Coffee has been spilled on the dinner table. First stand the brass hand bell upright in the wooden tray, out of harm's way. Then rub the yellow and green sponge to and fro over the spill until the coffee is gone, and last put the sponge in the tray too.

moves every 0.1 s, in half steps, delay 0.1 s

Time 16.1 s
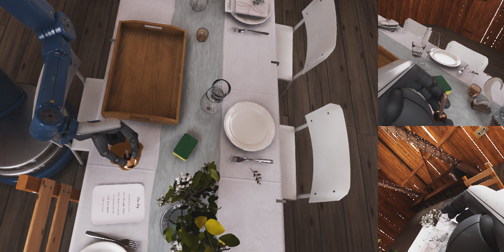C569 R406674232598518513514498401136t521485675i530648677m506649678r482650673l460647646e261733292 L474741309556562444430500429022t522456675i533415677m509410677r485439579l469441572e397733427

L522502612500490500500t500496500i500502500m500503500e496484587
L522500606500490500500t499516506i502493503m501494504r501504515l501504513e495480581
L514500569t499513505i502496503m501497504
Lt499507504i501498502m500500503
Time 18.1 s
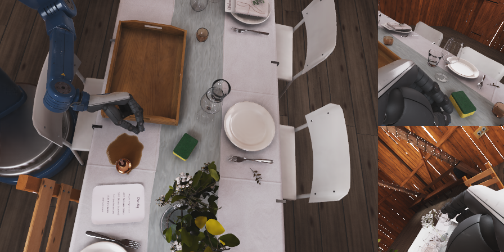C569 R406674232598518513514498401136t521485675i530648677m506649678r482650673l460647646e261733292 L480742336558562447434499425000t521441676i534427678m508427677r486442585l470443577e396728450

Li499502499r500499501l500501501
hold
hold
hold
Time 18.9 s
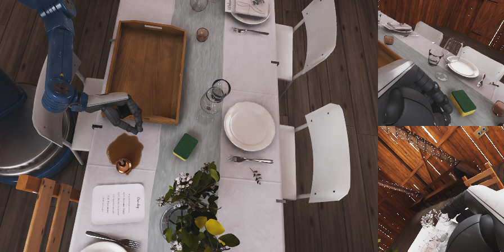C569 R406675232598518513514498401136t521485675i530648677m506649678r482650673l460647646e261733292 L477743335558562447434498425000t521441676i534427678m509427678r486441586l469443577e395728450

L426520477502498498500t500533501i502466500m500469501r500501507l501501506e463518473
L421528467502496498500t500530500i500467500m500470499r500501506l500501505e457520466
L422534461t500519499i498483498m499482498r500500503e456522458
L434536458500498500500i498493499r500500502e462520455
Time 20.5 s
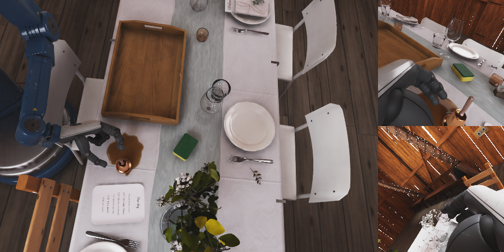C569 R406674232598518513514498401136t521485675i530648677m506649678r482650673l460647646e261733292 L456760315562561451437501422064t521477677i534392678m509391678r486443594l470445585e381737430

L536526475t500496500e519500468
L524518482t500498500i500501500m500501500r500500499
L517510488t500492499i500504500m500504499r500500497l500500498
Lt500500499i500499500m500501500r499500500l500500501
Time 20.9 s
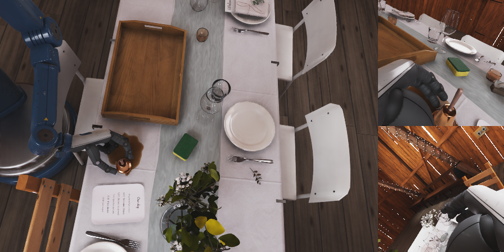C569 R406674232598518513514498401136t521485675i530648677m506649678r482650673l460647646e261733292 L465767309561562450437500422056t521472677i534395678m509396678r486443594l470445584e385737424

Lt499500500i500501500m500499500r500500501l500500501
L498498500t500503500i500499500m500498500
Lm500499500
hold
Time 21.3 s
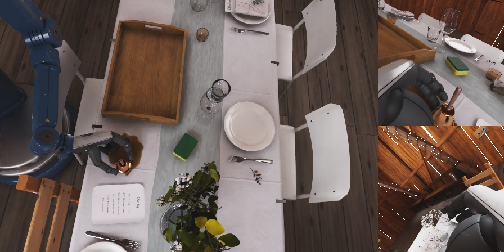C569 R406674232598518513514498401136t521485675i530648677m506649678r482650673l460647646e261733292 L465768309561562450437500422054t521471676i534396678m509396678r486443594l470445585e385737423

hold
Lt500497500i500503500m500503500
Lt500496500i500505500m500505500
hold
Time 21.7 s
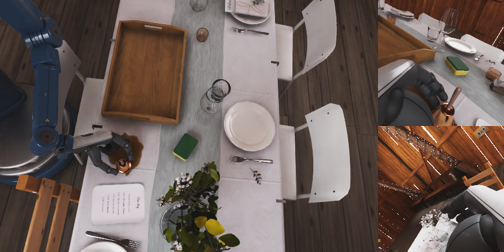C569 R406675232598518513514498401136t521485675i530648677m506649678r482650673l460647646e261733292 L465768309561562450437500422052t521470676i534398678m509397678r486443594l470445585e385737423

Lt500497500i500505500m500504500
Lt500497500i500505500m500504500
Lm500504500
Lt500497500i500505500m500504500
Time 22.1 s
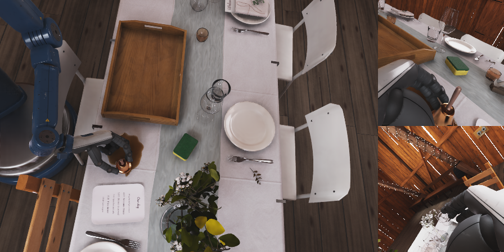C569 R406675232598518513514498401136t521485675i530648677m506649678r482650673l460647646e261733292 L465768309561562450437500422041t522466676i534404678m509403678r486443594l470445585e385737423

Lt500497500i500505500m500505500
Lt500497500i500505500m500505500
Lt500497500i500505500m500499500
Lt500501500i500505500m500499500
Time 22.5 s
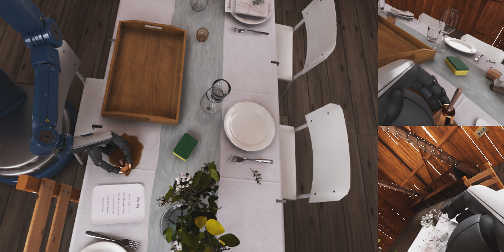C569 R406674232598518513514498401136t521485675i530648677m506649678r482650673l460647646e261733292 L465768309561562450437500422035t522464676i534410678m509407678r486443594l470445585e385737423

Li500502500
Lt500493499i499503499m500505499r500500498l500500499
Lt501484497i499505498m500509498r500500496l501500496
Lr500500496l501499496
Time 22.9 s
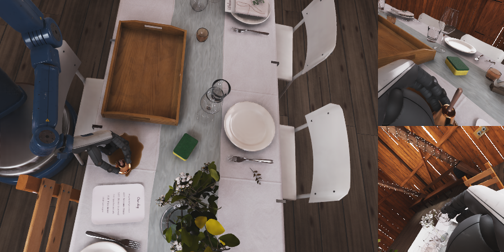C569 R406675232598518513514498401136t521485675i530648677m506649678r482650673l460647646e261733292 L465768309561562450437500422033t522464676i534412678m509407678r486443593l469445584e385737423

Lt501485497i499507498r500500496l502499496
Lm499508497r500500496l501499496
Lt501485497r500500496
Lr500499496l500500497
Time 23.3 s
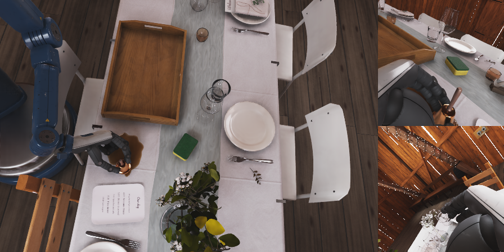C569 R406674232598518513514498401136t521485675i530648677m506649678r482650673l460647646e261733292 L465768309561562450437500422032t522463677i534412678m509408678r486443588l470443579e385737423

Lt501484496i499507498r500499496l500499497
Lt501482496i499508498m500509497r499499496l500499497
L500494502t501480495i499509497m500510496r499499496l500499497
L500484502l500499497
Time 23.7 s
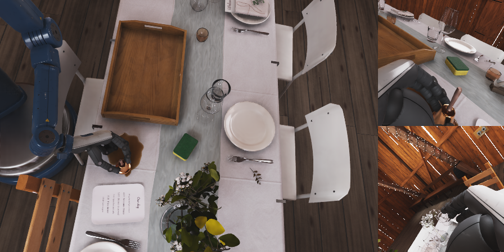C569 R406675232598518513514498401136t521485675i530648677m506649678r482650673l460647646e261733292 L465768309561562450437500422032t522463677i534412678m509408678r486442583l470442575e385737423

L500474502r500498498
L498466502t501480495r500498498l500499498
L498472502
L498484500r499498499
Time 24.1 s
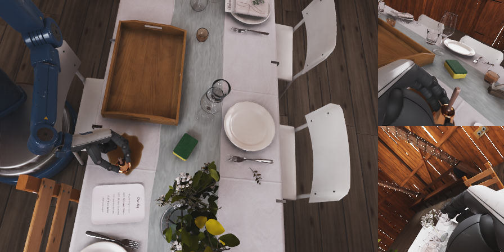C569 R406674232598518513514498401136t521485675i530648677m506649678r482650673l460647646e261733292 L465763309561562450437499422031t521462676i534412678m509408678r486440580l469441572e385737423

hold
hold
L500498502
L501490506
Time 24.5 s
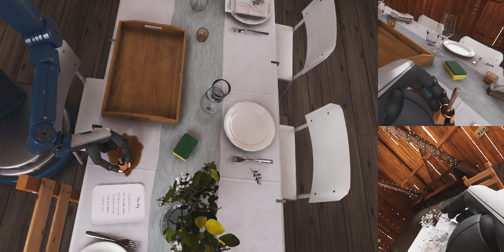C569 R406675232598518513514498401136t521485675i530648677m506649678r482650673l460647646e261733292 L465762309561562450437500422031t521462676i534412678m509408678r485439580l469441572e385737423

L501474514e513496507
L504458522
L509446531
L512442549
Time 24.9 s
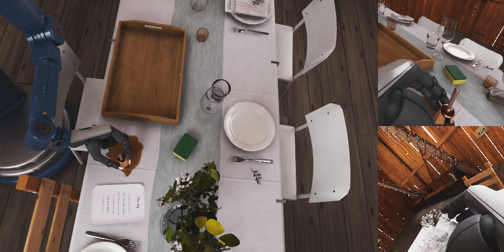C569 R406674232598518513514498401136t521485675i530648677m506649678r482650673l460647646e261733292 L466757311561562450437499422031t521462676i534412678m509408678r485439580l469441572e387736425

L516442565e518490549
L521452580500496498500e520486562
L526468592500494498500e514482569
L529484598500494500500t503480495e507478578
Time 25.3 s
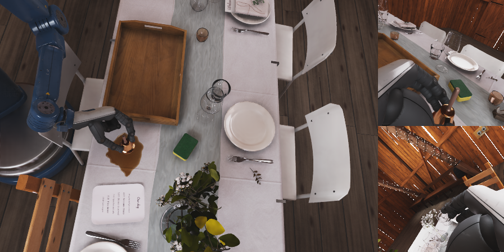C569 R406674232598518513514498401136t521485675i530648677m506649678r482650673l460647646e261733292 L470746326561562451438499421031t521462676i534412678m509408678r485439580l469441572e390734436

L529494600500494500500e503476580
L529498600e501474580
L527500600502494500500e499472580
L527498600502494500500e499468576
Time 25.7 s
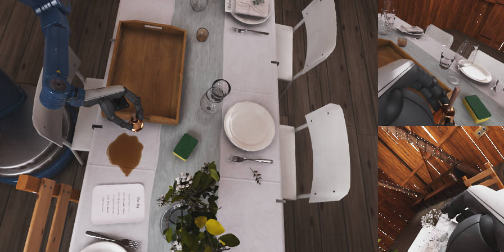C569 R406675232598518513514498401136t521485675i530648677m506649678r482650673l460647646e261733292 L477745347562562453440499420031t522462676i534412678m509408678r485439580l469441572e390729454

L527498598502492498500e497464575
L527498598e495462575
L527498598500494500500e493458573
L527498600500492500500e492456571
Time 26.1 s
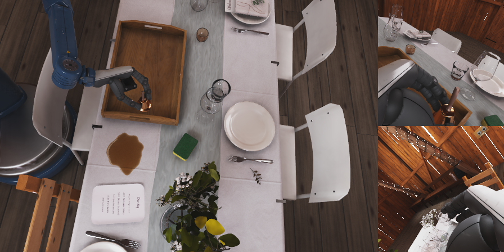C569 R406674232598518513514498401136t521485675i530648677m506649678r482650673l460647646e261733292 L482745365564562455443500418031t522462676i534412678m509408678r485439580l469441572e389720472

L527498600502492500500e492454567
L525498600502494500500e488454565
L525498598502494500500e485454562
L525498598502492500500e485454556
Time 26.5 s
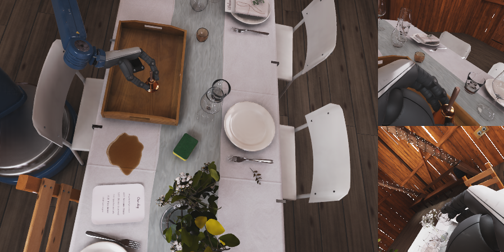C569 R406675232597518513514498401136t521485675i530648677m506649678r482650673l460647646e261733292 L489745389566563458446499416031t522462676i534412678m509408678r485439580l469441572e387710488

L527500598502492500500e483454552
L527508596502494500500
L525522594502494500500e444492521
L522538586502494498500
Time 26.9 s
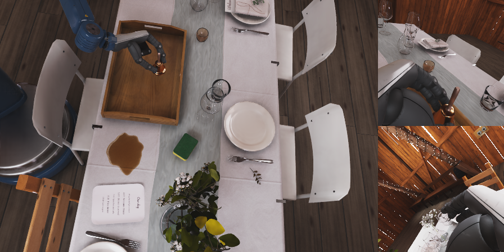C569 R406674232598518513514498401136t521485675i530648677m506649678r482650673l460647646e261733292 L495746407567563460449499414031t522462676i534412678m509408678r485439580l469441572e383699500

L517552575e439518495
L515554559e444526483
L508554543500498500500e460524482
L505542530e483514487
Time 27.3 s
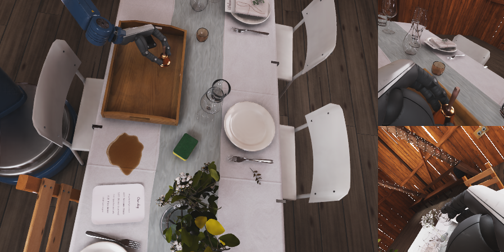C569 R406674232598518513514498401136t521485675i530648677m506649678r482650673l460647646e261733292 L499756423568563462451500413031t522462676i534412678m509408678r485439580l469441572e370701501

L502532520e493510493
L499520512e499508494
L498508504500498500500e501506494
hold
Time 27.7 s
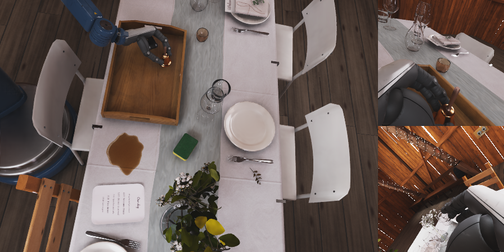C569 R406675232598518513514498401136t521485675i530648677m506649678r482650673l460647646e261733292 L501764428568563462451500413031t522462676i534412678m509408678r485439580l469441572e367703500

hold
hold
hold
hold
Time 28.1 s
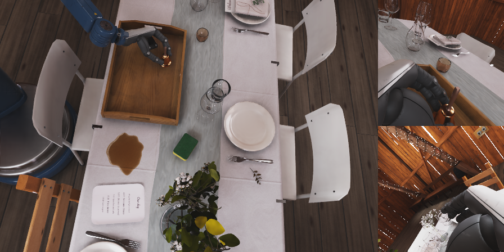C569 R406674232598518513514498401136t521485675i530648677m506649678r482650673l460647646e261733292 L501764428568563462452500412031t522462676i534412678m509408678r485439580l469441572e367703499

L496494498
hold
hold
hold
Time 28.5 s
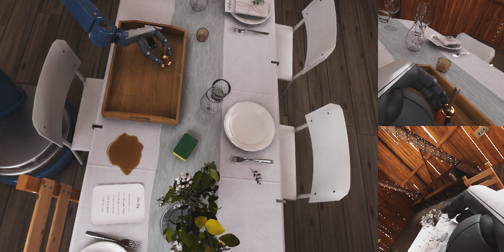C569 R406674232598518513514498401136t521485675i530648677m506649678r482650673l460647646e261733292 L501764428568563462452500412031t522462676i534412678m509408678r485439580l469441572e367703499

L498500500
L498504500
L496506500
L496508500
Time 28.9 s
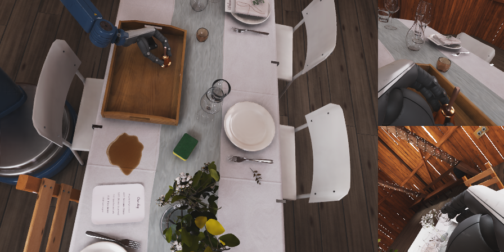C569 R406674232598518513514498401136t521485675i530648677m506649678r482650673l460647646e261733292 L501765428568563462452500413031t522462676i534412678m509408678r485439580l469441572e367703499

L498508500
L498496500
hold
hold
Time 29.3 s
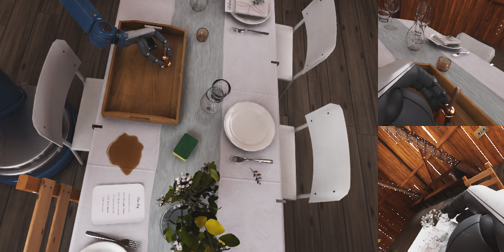C569 R406674232598518513514498401136t521485675i530648677m506649678r482650673l460647646e261733292 L500765428568563462452500413031t523462677i534412678m510408677r485439580l469441572e366704498

hold
hold
hold
Lt501483496i498508498m499508498
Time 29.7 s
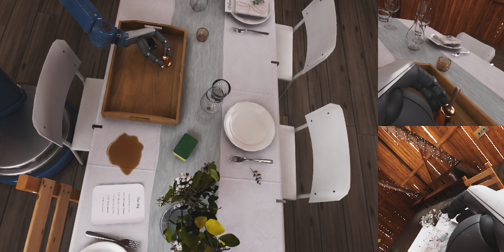C569 R406674232598518513514498401136t521485675i530648677m506649678r482650673l460647646e261733292 L501765428568563462452500413031t523462677i534412678m510408677r485439580l469441572e366704498

Lt500493498i499503499m500503499
Lt500501500i500499500m500499500
hold
Li500499500m500499500
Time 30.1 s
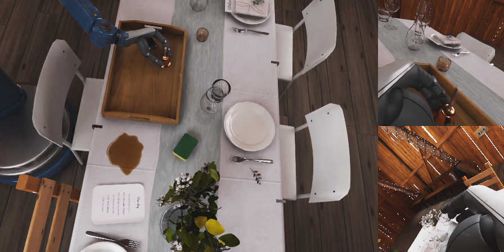C569 R406674232598518513514498401136t521485675i530648677m506649678r482650673l460647646e261733292 L501765428568563462452500413034t522464677i534411678m509408677r485439580l469441572e366704498

Lt501500500i500499500m500499500
Lt500502500i500498500m500498500
Lt500506500i500493500m500493500r500501502l500501502
Lt499509500i500487500m500490500r501504505l501502505
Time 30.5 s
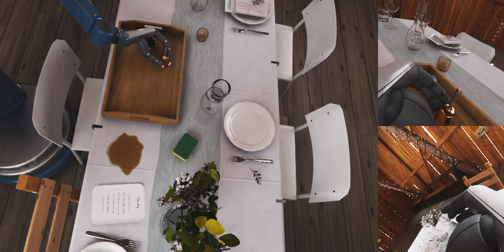C569 R406674232598518513514498401136t521485675i530648677m506649678r482650673l460647646e261733292 L501765428568563462452500413037t523465677i534409678m509406678r485439580l469441572e366704498

Lt499506500r500503509
Lt499502500r500501505l501502508
Lt500499500r500500503l500501505
Lr500500503l500500504
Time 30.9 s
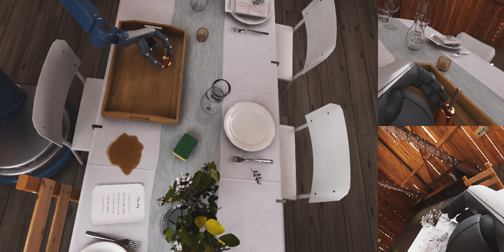C569 R406674232598518513514498401136t521485675i530648677m506649678r482650673l460647646e261733292 L501765428568563462452500413054t521472677i534397678m510396678r486442587l469444579e366704498

Lt500499500l501500502
Lr500500503l501500502
Lr500500503l501500502
Lr500500503l500500502
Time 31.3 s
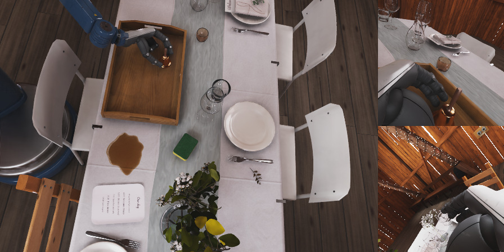C569 R406674232598518513514498401136t521485675i530648677m506649678r482650673l460647646e261733292 L501765428568563462452500413053t522471677i534397678m510396678r486442591l470444583e366704498

L496496500r500500503
L488484505l501501501
L479466510
L467448515e459488512
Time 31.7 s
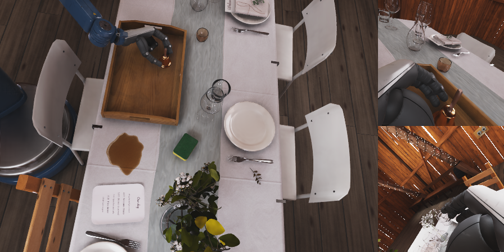C569 R406675232598518513514498401136t521485675i530648677m506649678r482650673l460647646e261733292 L499763428568563462452500412053t522471677i534397678m510396678r486443594l470444585e366703499

L460436520e443490509
L453428516e447482517
L452422506e464472523
L461428485500506500500e486470525
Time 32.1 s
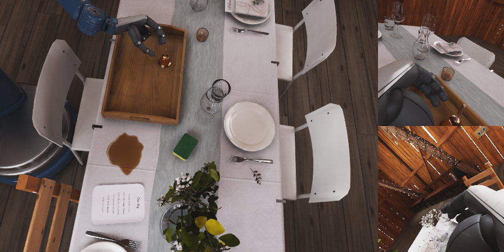C569 R406674232598518513514498401136t521485675i530648677m506649678r482650673l460647646e261733292 L491750432568563462452500412053t522471677i534397678m510396678r486443594l470445585e356700502

L473438466502514500500e506470524
L484454455502516500500e520478518
L490468457500512500500e523488510
L492484473500508500500e516496505
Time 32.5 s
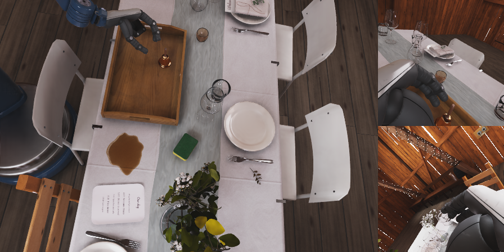C569 R406674232598518513514498401136t521485675i530648677m506649678r482650673l460647646e261733292 L486739425564564458445500417053t522471677i534397678m510396678r486443594l470445585e355694507

L495492488
hold
hold
hold
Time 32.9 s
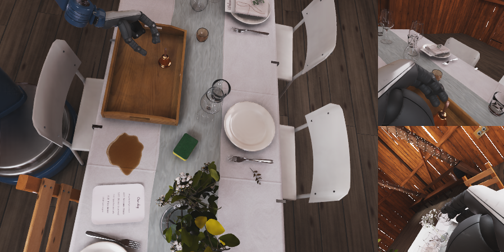C569 R406674232598518513514498401136t521485675i530648677m506649678r482650673l460647646e261733292 L485737422563564456443500418053t522471677i534397678m510396678r486443594l470445585e357693508

hold
Li500499500m499500500
Lt499508501i498489502m499510495
Lt500523502i495474503m498530475
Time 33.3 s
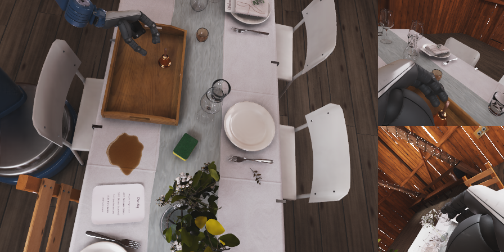C569 R406674232598518513514498401136t521485675i530648677m506649678r482650673l460647646e261733292 L485737422563564456443500418054t522471677i534396678m509396678r486443594l470445585e357693508

Lt500532501i494463500m499541446
Lt501532499i493468497m500528444
Lt501523497i492481495m501511457
Lt500514497m501502483
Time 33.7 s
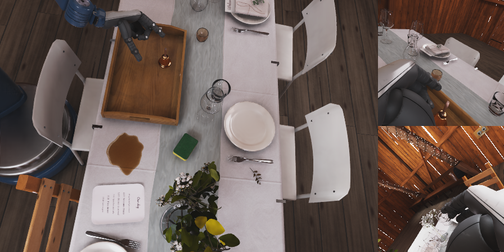C569 R406674232598518513514498401136t521485675i530648677m506649678r482650673l460647646e261733292 L485737422563564456443500418088t522506678i527355678m508437620r486443594l470445585e357693508

Lm501501491
hold
L497496490500502500500t499498501i499500500m500500496
L499496468500510500500t500494501i500504500
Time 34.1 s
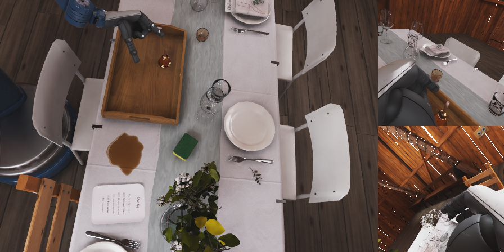C569 R406674232598518513514498401136t521485675i530648677m506649678r482650673l460647646e261733292 L485738422563564456443500418096t522515675i522358678m509438607r486443594l470445585e357693508

L503496440500518502500t500490501i500507500e544502498
L504496415502524502500t500488501i500509500e564502496
L505494399502528500500t500490501i500509500e578500495
L502496393502532502500t500494499i500509500e586496492
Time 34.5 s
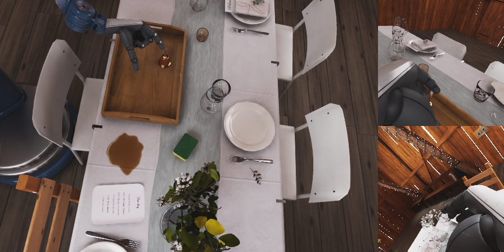C569 R406674232598518513514498401136t521485675i530648677m506649678r482650673l460647646e261733292 L486738408556565449432501427079t521503679i522366678m509438605r486443594l470445585e365694507

L502494389502534502500t500497498i500503499e591496488
L504494389502534502500t500494499i500503499e597494483
L506496389502534502500t500496500e600494477
L508496389502534502500t500499500i500502500e604490473
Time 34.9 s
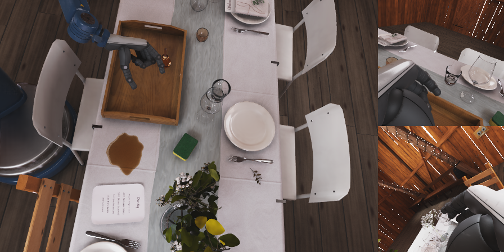C569 R406674232598518513514498401136t521485675i530648677m506649678r482650673l460647646e261733292 L487738384542567439417501444069t522496676i522373678m509438605r486443594l470445585e383694504

L512498388502536502500t500498500e607486466
L522504392502536504500e611482462
L531510393502536504500e612478456
L541514398502536502500e610474450
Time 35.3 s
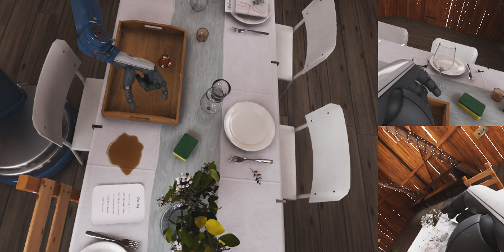C569 R406675232598518513514498401136t521485675i530648677m506649678r482650673l460647646e261733292 L490739360525569432406500466066t522494677i522374678m509438605r486443594l470445585e404693497

L550520403504536500500
L558526410504536500500e583496436
L563528418502534500500e564510432
L564528428502532500500e564500434
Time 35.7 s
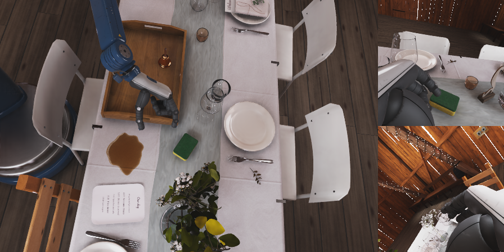C569 R406675232598518513514498401136t521485675i530648677m506649678r482650673l460647646e261733292 L500746339506571430400500491066t522494677i522374678m509438605r486443594l470445585e424690485

L559526442502526500500e559494438
L549518459502518500500
L532512473500512498500
hold
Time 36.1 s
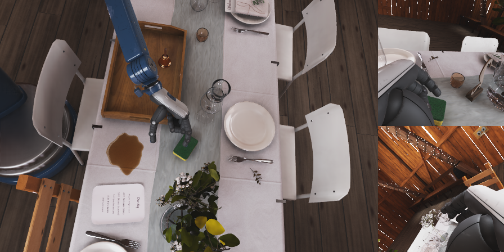C569 R406675232598518513514498401136t521485675i530648677m506649678r482650673l460647646e261733292 L510752327493572431400499509066t522494677i522374678m509438605r486443594l470445585e436689473

L502498498
hold
hold
hold
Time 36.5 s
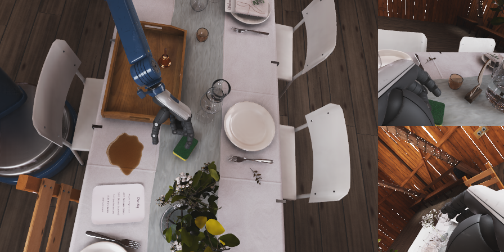C569 R406674233598518513514498401136t521485675i530648677m506649678r482650673l460647646e261733292 L512752326493572430401500511066t522494677i522374678m509438605r486443594l470445585e438688471

hold
L496498502
L496498502
hold
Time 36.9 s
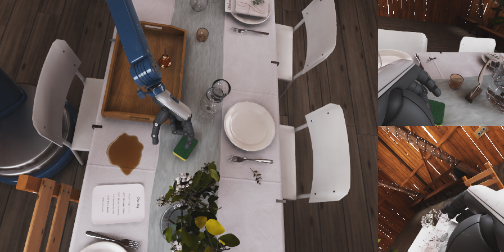C569 R406675232598518513514498401136t521485675i530648677m506649678r482650673l460647646e261733292 L512753326493572430401500510066t522494677i522374678m509438605r486443594l470445585e438689471

hold
L510508499t500497500i500504500
L524522498t500495500i500505500
L536534499t500495500
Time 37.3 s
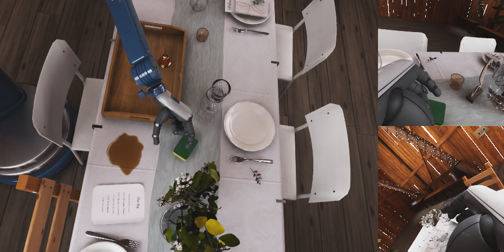C569 R406674232598518513514498401136t521485675i530648677m506649678r482650673l460647646e261733292 L513754326493572430401500510064t522492677i522376678m509438605r486443594l470445585e438689470

L542538500502500500500t500495500i500506500r500500499l500500499
L539542505t500499500i500501500r500501500l500499500
L533542509t500499500l500499500
L521538514l500500501
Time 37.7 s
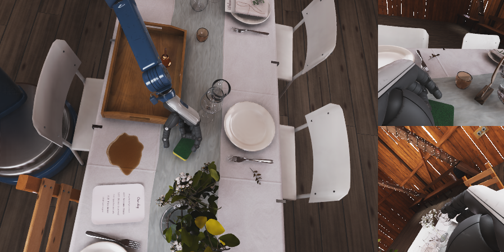C569 R406675232598518513514498401136t521485675i530648677m506649678r482650673l460647646e261733292 L522763327492572431401500511057t522488677i522381678m509438605r486443594l470444584e441690465

L515530515
L507522511r500499500
L505516508
L500506504
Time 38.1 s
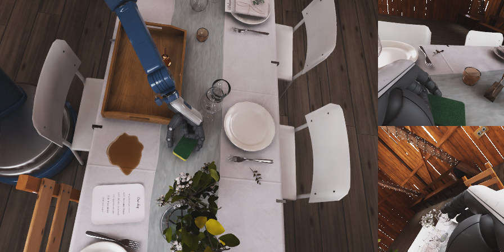C569 R406674232598518513514498401136t521485675i530648677m506649678r482650673l460647646e261733292 L525770329492572431401500511057t522488677i522380678m509438605r486443594l470445585e441691463

hold
hold
L498496500
hold
